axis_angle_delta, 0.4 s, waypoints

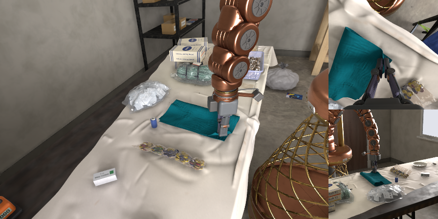R 419 255 26, 0 0 -100, -52 85 0, 3. Camera 327 738 457, 43 -70 -57, -88 -46 -10

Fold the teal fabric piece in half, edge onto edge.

position: -0.1 0.1 -0.2; gripper: 4.3
